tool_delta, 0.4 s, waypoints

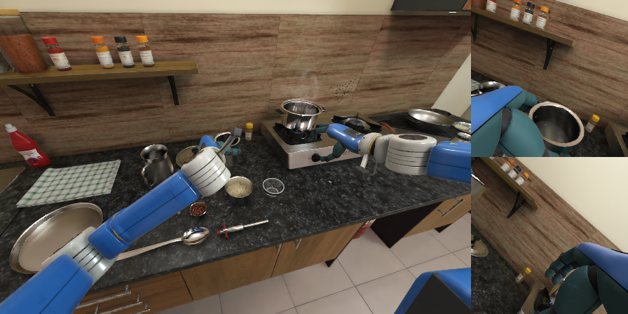R 264 332 468, -23 84 50, -37 -55 75, 58, tips 15 10 124, 21 83 125, 4 83 125. L -19 321 453, 56 50 66, 76 0 -64, 53, tips 15 -13 124, 21 -80 125, 4 -81 125. Base. Head -9 38. Camera 1419, 0 62 78, 100 -1 0

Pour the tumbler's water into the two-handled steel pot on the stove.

R494497501500500500501t500499500i500500500m500500499 L503504504500500500485t501485498i500509499m500506499 B527403460 E499500
